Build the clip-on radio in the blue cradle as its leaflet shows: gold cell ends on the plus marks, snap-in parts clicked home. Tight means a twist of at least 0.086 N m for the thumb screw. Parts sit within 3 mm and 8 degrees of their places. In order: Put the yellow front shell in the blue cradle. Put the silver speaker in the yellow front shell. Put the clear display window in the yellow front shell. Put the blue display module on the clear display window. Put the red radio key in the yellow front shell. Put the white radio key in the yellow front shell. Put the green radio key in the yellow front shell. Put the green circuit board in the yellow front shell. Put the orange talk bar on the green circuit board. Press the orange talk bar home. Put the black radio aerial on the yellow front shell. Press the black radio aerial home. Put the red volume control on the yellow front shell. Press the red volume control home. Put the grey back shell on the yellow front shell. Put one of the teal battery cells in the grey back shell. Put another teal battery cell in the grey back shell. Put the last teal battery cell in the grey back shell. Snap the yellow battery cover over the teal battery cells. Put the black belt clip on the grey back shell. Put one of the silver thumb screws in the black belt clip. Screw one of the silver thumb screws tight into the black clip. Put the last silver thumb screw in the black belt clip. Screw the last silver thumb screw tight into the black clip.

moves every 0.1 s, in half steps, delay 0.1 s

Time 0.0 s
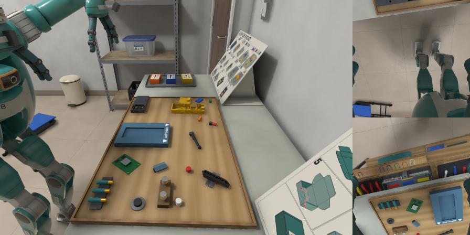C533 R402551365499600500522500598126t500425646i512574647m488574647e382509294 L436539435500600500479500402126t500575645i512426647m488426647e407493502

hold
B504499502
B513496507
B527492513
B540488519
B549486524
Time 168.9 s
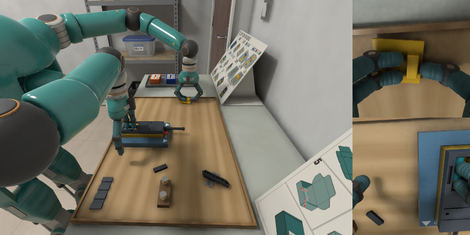C533 R462595366500600503502497600103t500440645i512560646m488560646e458536289 L515607450500600501599500485018t500518629i512483631m488483630e455523485

Li500499502
Ri500497502m500498502
Rm500498502
hold
R499512498
R499500498 Li500499501
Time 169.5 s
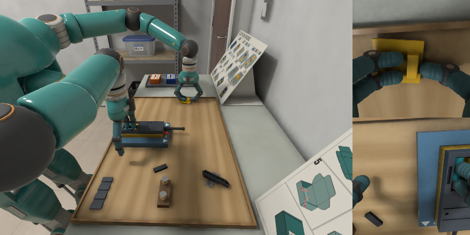C533 R462596366500600505502494600103t500440645i512560646m488560646e457537288 L515607450500600501599500485018t500518630i512484631m488483630e455523485

R499486498i500497502m500497502
R500472500
R502462501m500498500
R500462500i500501499m500501499
R500470500
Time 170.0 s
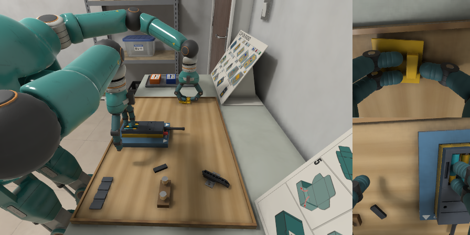C533 R462591366499600501503499600100t500440645i512558648m488558648e458533290 L515607450500600501599501485017t500518630i512483631m488483630e455523485

R500480500
R500492500
Li500500501
hold
hold
R506498495500502500500 Lt500495500i500505500m500505500
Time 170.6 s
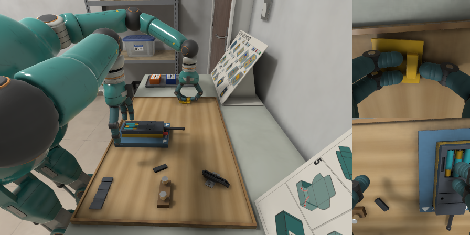C533 R462585366499600500503500600102t500440645i512559647m488559647e459530291 L515607450500600501599500485017t500518630i512483631m488483630e455523485

R515496490500504500500e496488493
R536488477500510500500 Li500505500
R556482464500516500500 Lt500502500i500505500m500505500
R577474449500522500500 Lt500501500i500501500m500500501
R590472441500524500500 Lt500499498i500501499m500501499
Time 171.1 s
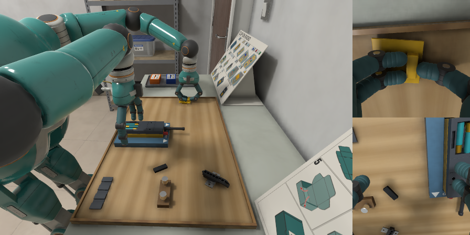C533 R471582360499600500512500599102t500440645i512559647m488559647e457528287 L515607450500600501599500485010t500515630i512488631m488488631e455523485

R597474437500526500500 Lt500495498i500501499m500501499
R595482438500526500500 Lt500494497i500503498m500503498
R596492436500528500500
R596504436498528499500 Li500504499m500504499
R596514436499528498500e505500510
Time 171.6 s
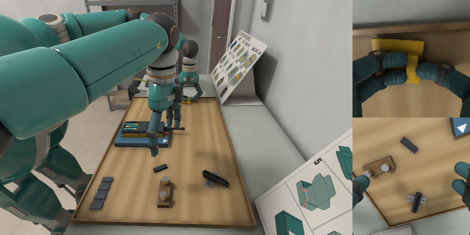C533 R495577344499600500534500594102t500440645i512559647m488559647e454525282 L515607450500600501599500485008t500514629i512488630m488488630e455523485

R594520440499526498500e510502517
R585520445501522498500 Lm500504498
R567522457500518500500
R543514473499512498500
R522506488499506498500
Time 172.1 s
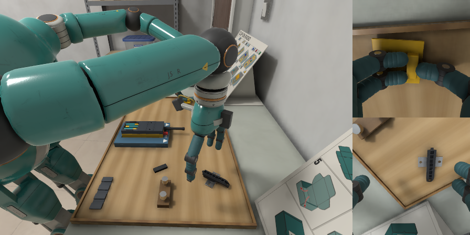C533 R519583328498600500555501584102t500440645i512559647m488559647e457527287 L515607450500600501599500485008t500514629i512489630m488489630e455523485

R510502495
hold
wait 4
Rt500498501i500503500m500502500
Rt500493501i500507500m500507500
Rt500488501i500512500m500512500
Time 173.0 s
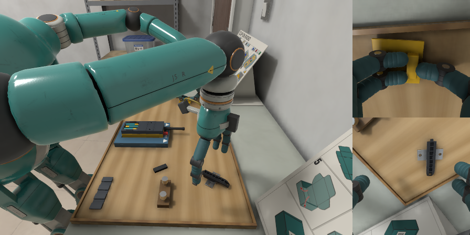C533 R521583327499600500556501583102t500440645i512559647m488559647e457527288 L515607450500600501599500485008t500514629i512489630m488489630e455523485

Rt500488500i500512500m500513500
Rt500492499
Ri500504500
hold
Rt500499500
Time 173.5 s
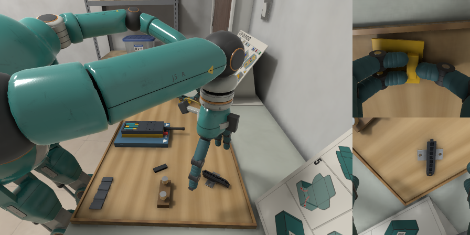C533 R521583327499600500556501583126t500426646i512574647m488574647e457527288 L515607450500600501599500485008t500514629i512489630m488489630e455523485

R501500502t500505500i500495500m500496500
R507504510t500513500i500488500m500488500 L500498500
R515512521 L500494500
R524528532t500510500i500490499m500490499 L500482500501502498500
R529542537t500507500i500490499m500490499 L497470495501508498500
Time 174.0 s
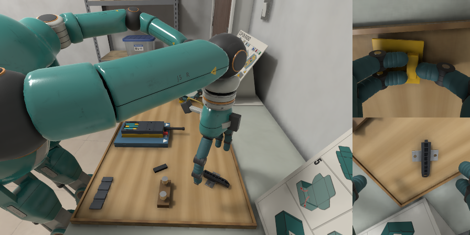C533 R523585330499600500556501583109t500437646i512563647m488563647e459528291 L515606450500600501599500485008t500514629i512489631m488489630e455523485

R521550529t500505500i500489500m500490500 L485458481500524500500
R509550513t500505500i500488500m500489500 L470454466499544502500
R502536501t500505500i500488500m500488500 L456458450500566500500
R501520498t500507500i500488500m500489500 L444466436500584500500
Rt500508500i500488500m500489500 L438478432500594500500e499480496
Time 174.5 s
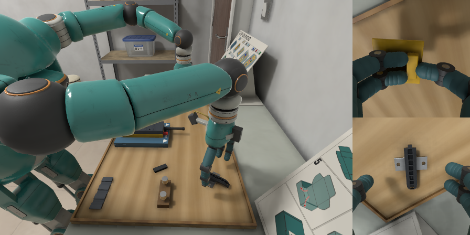C533 R527596335499600500556501583084t500445646i512546647m488547647e461534299 L508596441501600501585500448008t500514629i512489631m488489630e453518487

Rt500509500i500488500m500488500 L438490432499594502500
Rt500509500i500488500m500488500 L437498430499596502500
Rt500509500i500488500m500488500 L438500428500596500500
Rt500508500i500488500m500488500 L438500428500596500500
Rt500511500i500495500m500493500 L439500430499594502500e520498466
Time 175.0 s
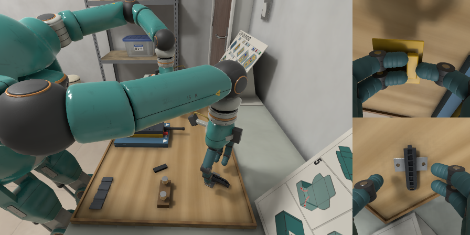C533 R527596335499600500556501583055t500458646i512529647m488531647e461534299 L491593422501600501513501401008t500514629i512489631m488489630e455515484

Rt500512500i500495500m500494500 L439502430499596502500e521496462
Rt500512500i500497500m500496500 L439500430500596500500
Rt500502500i500498500m500498500 L439498430500596500500
Rt500504499i500495499m500495499 L439500430500594500500
Rt500504500i500499500m500499500 L439500430499592502500t500496499i500504498
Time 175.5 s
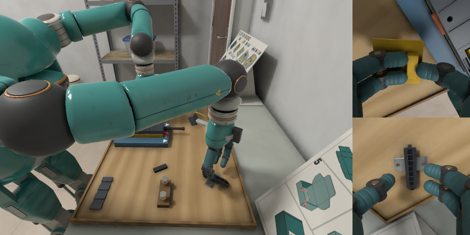C533 R527596335499600500556501583035t500471646i512523647m488523647e461534299 L475593403501600501430501428008t500514629i512489631m488489630e460515474

Rt500504499i500499499m500498499 L440500433499592502500e522500440
Rt500507498i500497499m500496499 L445500438500584500500e517498440
Rt500501500i500500501m500501500 L455500447500570500500e514498446
Rt500503500i500498500m500498500 L470500466499546502500e508502465
Rt500500501i500502501m500503501 L484502483499524502500
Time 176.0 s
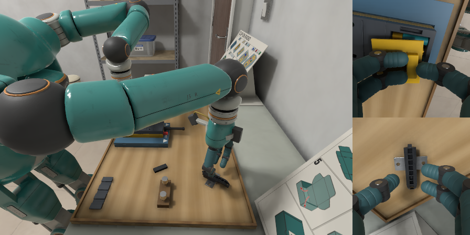C533 R527596335499600500556501583026t500477645i512520646m488520646e461534299 L461593386501600501400501496008t500514630i512489631m488489630e466515459

L495498494498510499500
hold
Rm500501500
hold
L500502500
L499506502499500502500
